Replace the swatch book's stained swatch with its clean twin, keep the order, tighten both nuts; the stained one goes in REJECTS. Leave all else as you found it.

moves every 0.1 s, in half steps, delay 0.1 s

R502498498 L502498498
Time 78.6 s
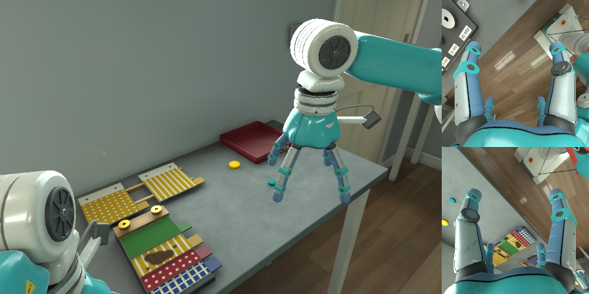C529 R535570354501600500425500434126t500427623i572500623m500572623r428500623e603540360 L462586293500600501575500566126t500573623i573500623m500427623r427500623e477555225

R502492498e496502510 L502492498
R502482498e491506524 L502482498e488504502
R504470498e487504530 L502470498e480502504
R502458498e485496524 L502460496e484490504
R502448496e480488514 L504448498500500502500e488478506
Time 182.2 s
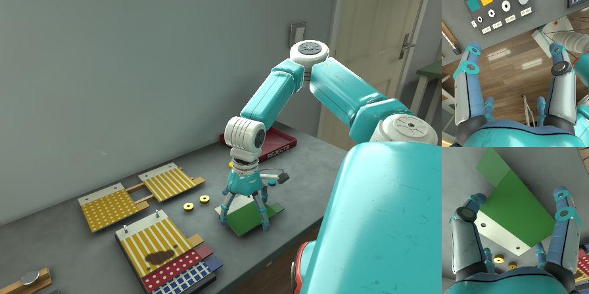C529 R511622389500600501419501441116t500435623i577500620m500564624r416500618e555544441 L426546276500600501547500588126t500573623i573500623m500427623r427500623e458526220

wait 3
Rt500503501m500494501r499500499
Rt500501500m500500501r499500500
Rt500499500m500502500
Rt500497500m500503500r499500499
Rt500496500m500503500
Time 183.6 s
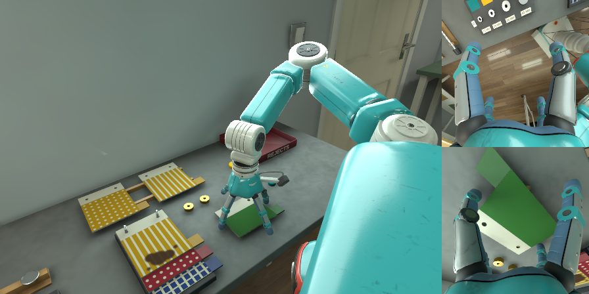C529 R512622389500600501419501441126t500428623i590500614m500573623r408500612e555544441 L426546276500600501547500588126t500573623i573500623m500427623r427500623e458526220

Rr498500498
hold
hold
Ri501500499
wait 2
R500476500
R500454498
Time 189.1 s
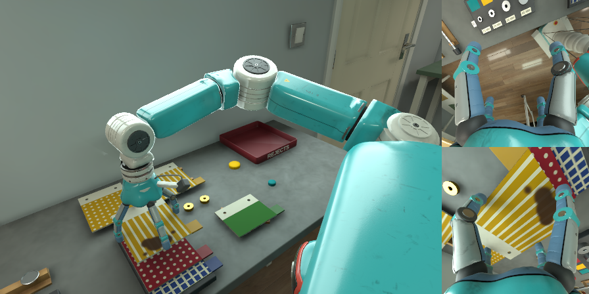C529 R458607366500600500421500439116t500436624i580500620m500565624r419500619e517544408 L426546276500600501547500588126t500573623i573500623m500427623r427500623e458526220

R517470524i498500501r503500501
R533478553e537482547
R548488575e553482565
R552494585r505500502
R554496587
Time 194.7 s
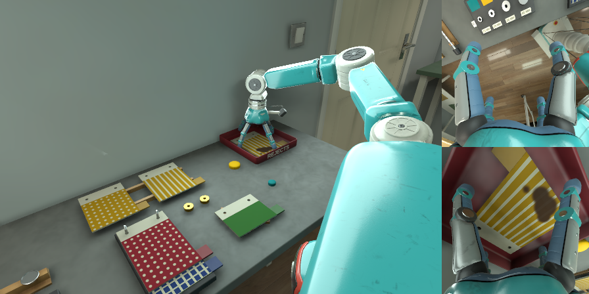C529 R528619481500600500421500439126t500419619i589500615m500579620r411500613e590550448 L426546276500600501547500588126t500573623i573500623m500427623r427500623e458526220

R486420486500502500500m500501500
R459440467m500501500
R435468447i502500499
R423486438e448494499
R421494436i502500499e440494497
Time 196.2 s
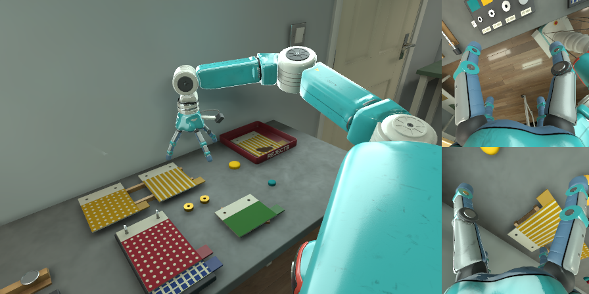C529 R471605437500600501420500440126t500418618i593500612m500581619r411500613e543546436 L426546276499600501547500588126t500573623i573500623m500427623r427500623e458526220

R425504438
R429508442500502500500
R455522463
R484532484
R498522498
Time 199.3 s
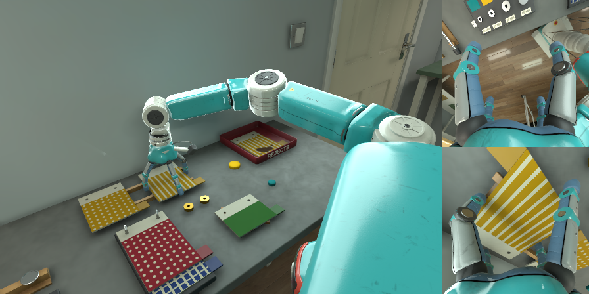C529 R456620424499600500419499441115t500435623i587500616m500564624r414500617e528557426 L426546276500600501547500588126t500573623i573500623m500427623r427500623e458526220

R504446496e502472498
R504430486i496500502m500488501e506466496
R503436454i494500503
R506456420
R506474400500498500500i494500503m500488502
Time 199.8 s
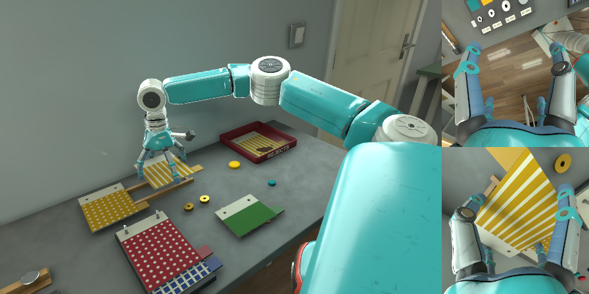C529 R456606415499600500419499441115t500435623i581500619m500564623r419500620e528547424 L426546276500600501547500588126t500573623i573500623m500427623r427500623e458526220

R506488396
R508496394
R508498392e475486467
R506496394e473484461
R506498396e469492457
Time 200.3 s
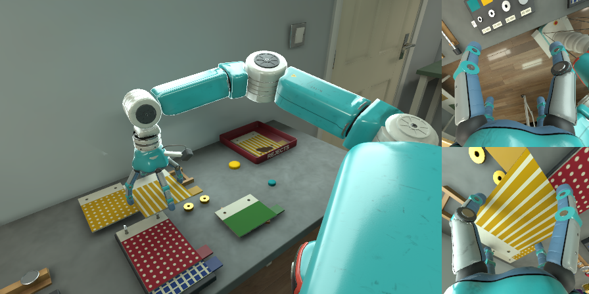C529 R457605388499600500420499440116t500435623i581500619m500564623r419500620e524544419 L426546276500600501547500588126t500573623i573500623m500427623r427500623e458526220

R508500398498498498500e471494455
R506504408
R505514440
R503524474
R502518494
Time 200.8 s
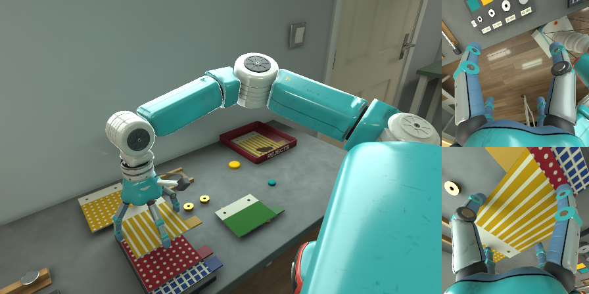C529 R458607366500600500421500439116t500435623i581500619m500564623r419500620e517543408 L426546276500600501547500588126t500573623i573500623m500427623r427500623e458526220

hold
hold
hold
R502504500502500502500
R502512500504500504500
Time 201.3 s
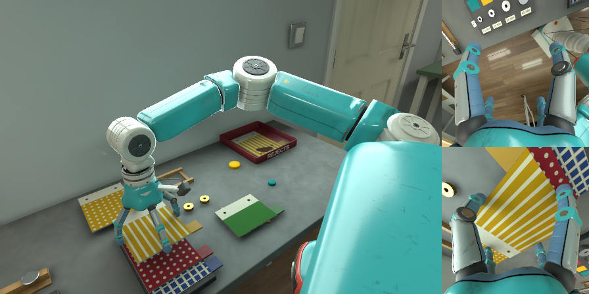C529 R458609366500600499420500439116t500435623i581500619m500564623r419500620e517544407 L426546276500600501547500588126t500573623i573500623m500427623r427500623e458526220

R502514500
R502514500
R502514500502500500500
R502512500
R500512500
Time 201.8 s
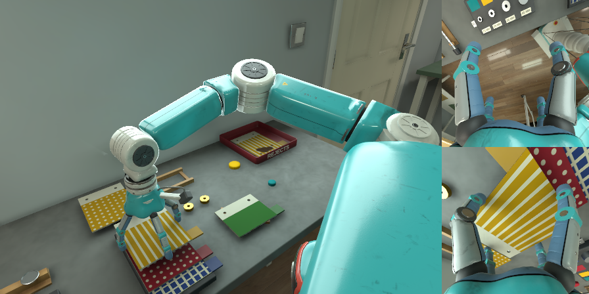C529 R458614366499600502421500439116t500435623i581500619m500564623r419500620e516546407 L426546276500600501547500588126t500573623i573500623m500427623r427500623e458526220

R500512500
R502512500
R502514500
hold
hold
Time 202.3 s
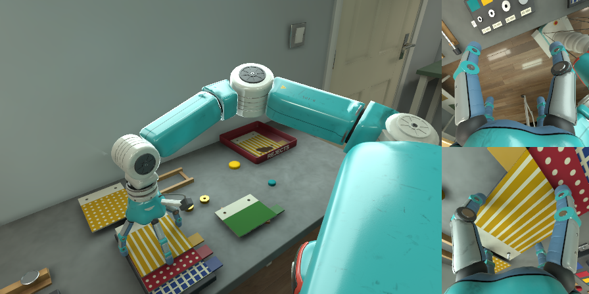C529 R458618366499600502421500439116t500435623i580500620m500564623r417500619e516548407 L426546276500600501547500588126t500573623i573500623m500427623r427500623e458526220

hold
Rt500506501m500491502r497500498
Rt500502501i499500501m500497501r499500500
Rt500499500i501500500m500501500
Rt500498500i499500500m500502500r501500500
Rt500497500i500500499m500503500
Rt500496500m500504500r502500501
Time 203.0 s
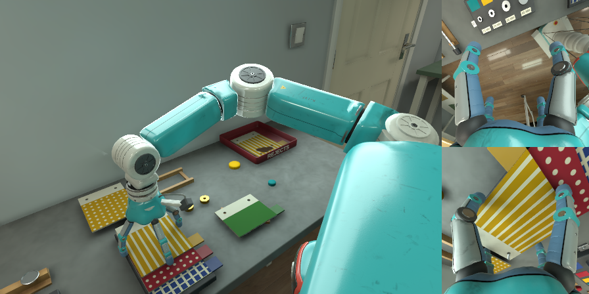C529 R458618366499600502421500439119t500433623i580500620m500566623r416500618e516549408 L426546276500600501547500588126t500573623i573500623m500427623r427500623e458526220

Rt500496500i505500497m500506500r495500497
Rt500497500i509500495r491500494
Rt500498500i513500492r490500493
Ri511500492
Ri507500494r494500495
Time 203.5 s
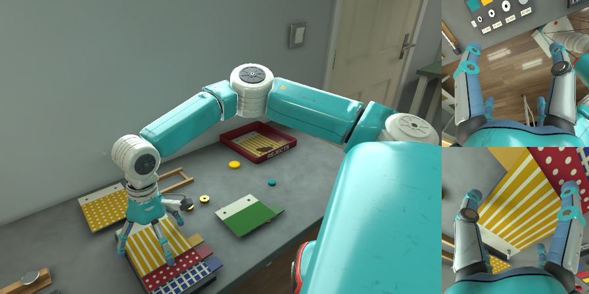C529 R458618366499600502421500439126t500428623i590500613m500573623r409500613e516549408 L426546276500600501547500588126t500573623i573500623m500427623r427500623e458526220

Ri504500496r496500496
hold
Rr498500498
Rr497500497
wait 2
R502476498
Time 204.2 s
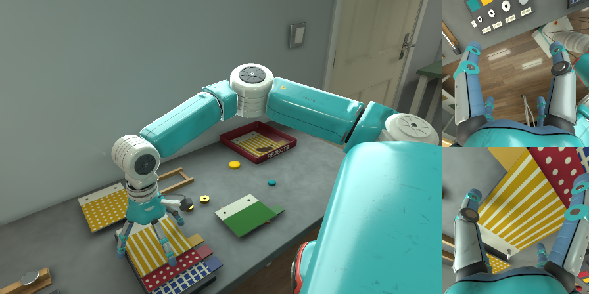C529 R458618366499600502421500439126t500428623i596500608m500573623r407500611e516549408 L426546276500600501547500588126t500573623i573500623m500427623r427500623e458526220

R504456500
R516440506e518464512
R534438513e529456523
R561456525500502500500e543462545
R583480534e555474563
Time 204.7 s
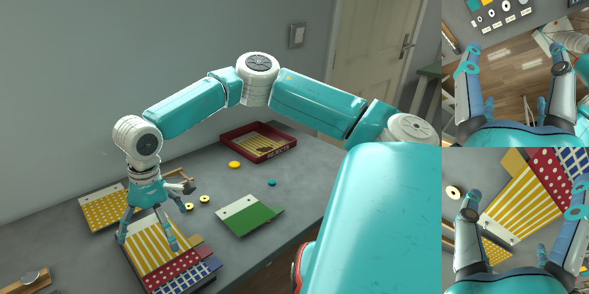C529 R462607368498600502421500439126t500428623i596500608m500573623r407500611e519542410 L426546276500600501547500588126t500573623i573500623m500427623r427500623e458526220

R591494538498500498500e562482567
R591498538498500498500e563488563
R591500538e567488556
R593498540500502498500
R593498538
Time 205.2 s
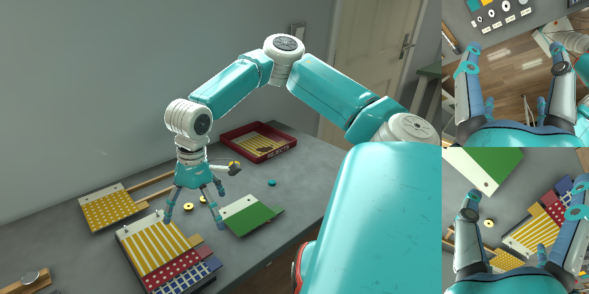C529 R485605378498600501420499440126t500428623i596500608m500573623r407500611e537536427 L426546276500600501547500588126t500573623i573500623m500427623r427500623e458526220

R591500538
R587508536
R579518534498502498500
R550530521
R518536508
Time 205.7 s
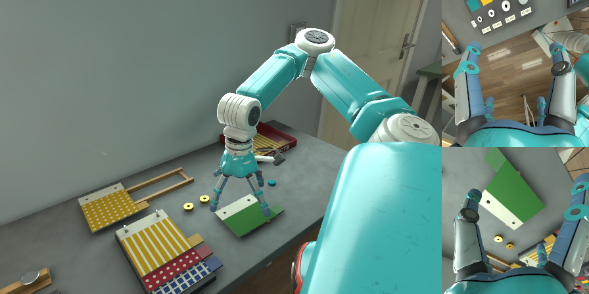C529 R510607388499600500419499441126t500428623i596500608m500573623r407500611e558536439 L426546276500600501547500588126t500573623i573500623m500427623r427500623e458526220

R502522500e492504498
Re494496496
hold
R500498498
Rr498500498
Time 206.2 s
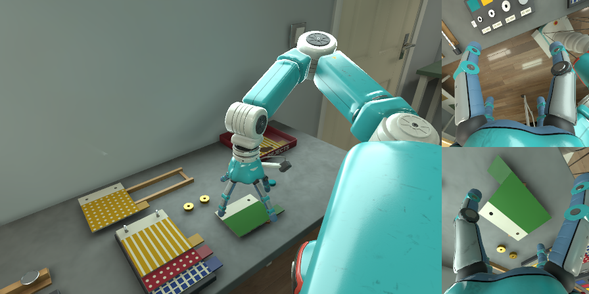C529 R512612389500600500419500441126t500428623i596500608m500573623r407500611e558538440 L427546276499600501547500588126t500573623i573500623m500427623r427500623e458526220

Ri497500503r501500501
Ri490500508r508500505
Ri482500512r515500509
Ri480500512r518500510
Ri485500508
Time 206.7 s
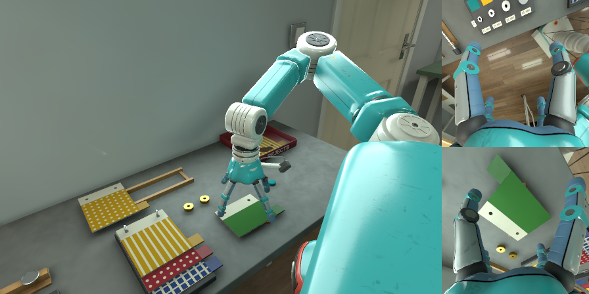C529 R512612389500600500419500441126t500428623i588500615m500573623r414500617e558538440 L426546276500600501547500588126t500573623i573500623m500427623r427500623e458526220

hold
hold
R502498500
R502500500
R502512500
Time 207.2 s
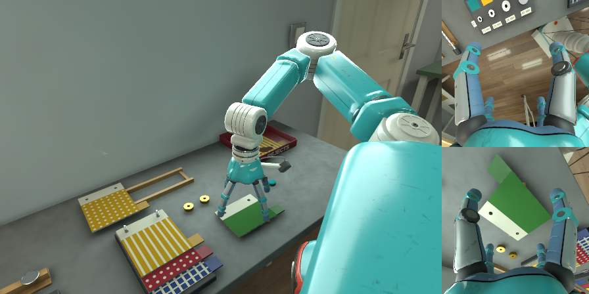C529 R512612389500600500419500441126t500428623i573500623m500573623r427500623e558538440 L426546276500600501547500588126t500573623i573500623m500427623r427500623e458526220

R502524498
R502530498
R502532498
R502526500500498500500
R504520500
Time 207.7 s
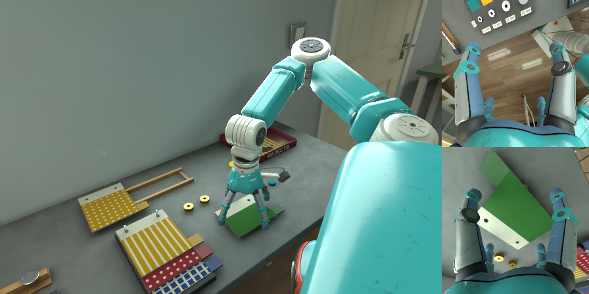C529 R512620389500600500419500441126t500428623i573500623m500573623r427500623e556542441 L426546276500600501547500588126t500573623i573500623m500427623r427500623e458526220

R502510500
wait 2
Rt500504500i495500500m500496500r505500500
Rt500512500i487500500m500488500r512500500
Ri487500500m500488500r511500500
Rt500510500i488500500m500489500r510500500
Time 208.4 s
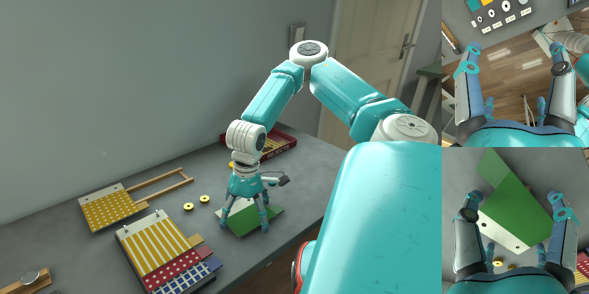C529 R512622389500600500420500441117t500435623i565500623m500566624r435500624e555543441 L426546276500600501547500588126t500573623i573500623m500427623r427500623e458526220

Rt500497500i490500500m500502500r510500499
Rt500495501i495500500r509500500
Ri500500501r504500500
Rt500504501i494500501m500491502r503500501
Rt500510501i488500501m500485502r509500501
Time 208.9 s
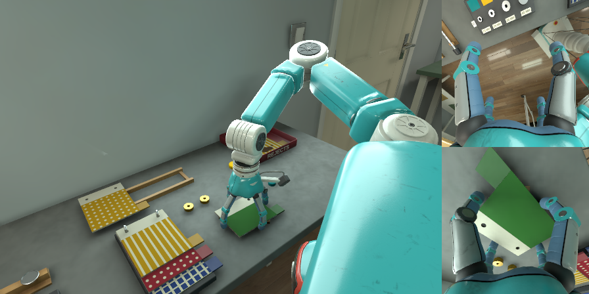C529 R512622389500600500420500441123t500431623i558500623m500567623r444500623e555543441 L426546276500600501547500588126t500573623i573500623m500427623r427500623e458526220

Rt500510501i486500500m500485502r510500501
Rm500486502r511500501
hold
R502496498
R502484498
R500466498
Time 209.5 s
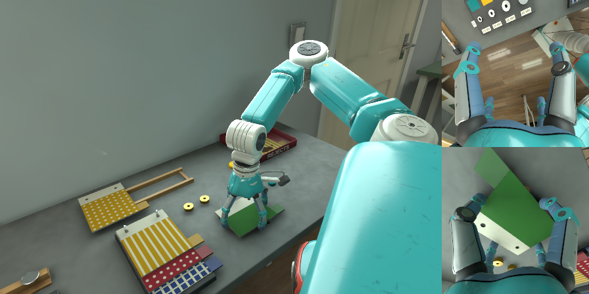C529 R512621389500600500420500441116t500435623i556500623m500564623r444500624e556543441 L426546276500600501547500588126t500573623i573500623m500427623r427500623e458526220

R498442498
R490426496
R458434487
R423452476e441478463
R403474468
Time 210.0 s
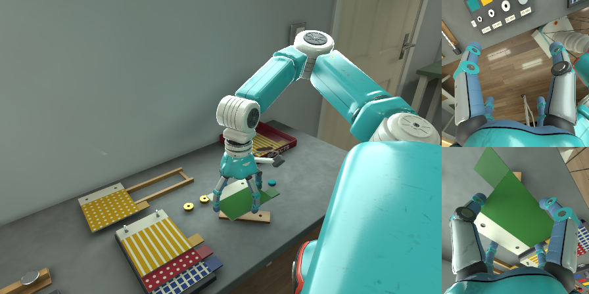C529 R505607387500600500420500441116t500435623i556500623m500564623r444500624e555537439 L427545276499600501547500588126t500573623i573500623m500427623r427500623e458526220

R399488468
R399494468500498500500
R399498468
R397498466
R399498468e428516432
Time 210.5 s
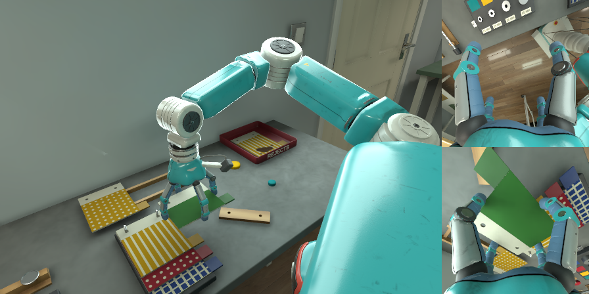C529 R477605378501600500420501440116t500435623i556500623m500564623r444500624e533538425 L426546276499600501547500588126t500573623i573500623m500427623r427500623e458526220

R403500470e436518429
R411504472e442522429
R442516481502498502500e463524453
R474526493
R494518500500500502500
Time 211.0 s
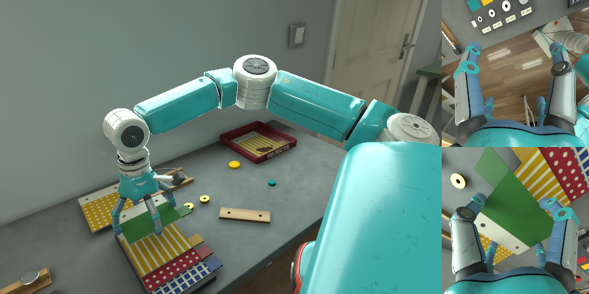C529 R455609371501600501421501439116t500435623i556500623m500564623r444500624e516545407 L426546276500600501547500588126t500573623i573500623m500427623r427500623e458526220

R500504500
Rt500508502i488501501m499487502
hold
hold
R500502500496500500500i488501500m499487501r510501500
R500510500492502498500i488501500m499487502r510501500
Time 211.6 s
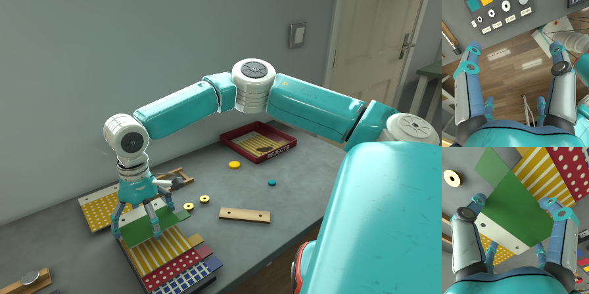C529 R454610371500600500421500439116t500435624i556500623m500564623r444500624e516546407 L426546276500600501547500588126t500573623i573500623m500427623r427500623e458526220

R500514500492502498500i488501500m499487502r510501500
R502514500496500498500i488501500m499487502r510501500
R502512498i488501500m499487502r510501500
R502514498i488501501m499487502r510501501
R502514500i488501501m498487502r510501501
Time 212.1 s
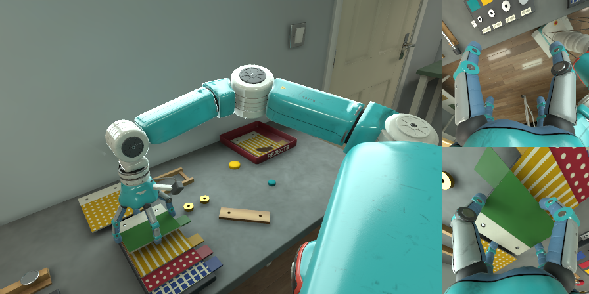C529 R454614371502600496420499440116t500435624i556500623m500564623r444500623e516549408 L426546276500600501547500588126t500573623i573500623m500427623r427500623e458526220

R502512500i488501501m498487502r510501501
Ri488501500m498487502r510501500
Ri488501500m498487502r510501500
Ri488501500m498487502r510501500
Ri488501501m498487502r510501501
Rt500506501i491501501m499490502r508501501
Rt500502500i497500500m500497500r503500500
Rt500499500i501500500m500501500r499500500
Rt500498500i502500500m500502500r498500500
Rt500497500i503500500m500503500r497500500
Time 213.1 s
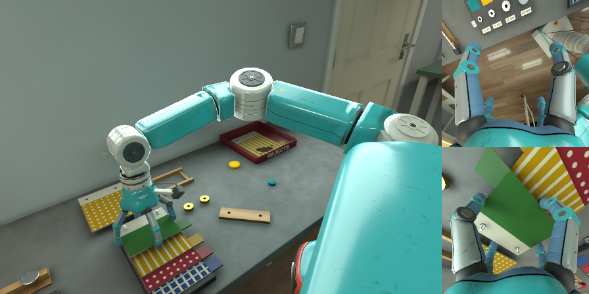C529 R454617371502600496420499440118t500434623i557500623m500565623r443500623e516551408 L426546276500600501547500588126t500573623i573500623m500427623r427500623e458526220

Rt500496500i504500500m500504500r496500500
Rt500493499i514500500m500506500r486500500
Rt500495500
Rr490500500
hold
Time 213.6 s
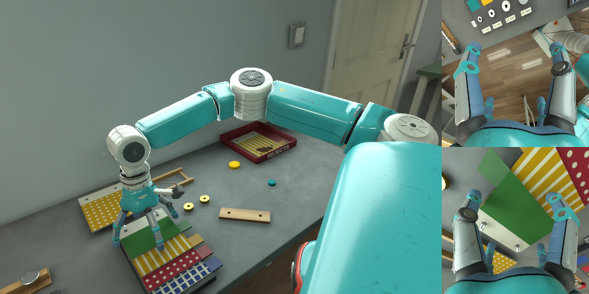C529 R454617371502600496420499440126t500426623i571500623m500573622r429500623e516551408 L426546276500600501547500588126t500573623i573500623m500427623r427500623e458526220

Rt500501500r499500500
hold
hold
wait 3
R502476498t500508500i491500500m500490501r508500500
R506456500t500512500i488500500m500487501r512500500
